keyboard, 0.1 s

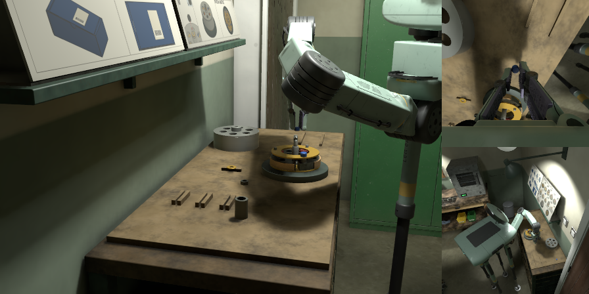R 206 287 1268, 0 100 -2, 100 0 4, 14. Camera 1244, 0 27 96, 100 1 0

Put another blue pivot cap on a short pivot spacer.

> d1 r3 s23 x6
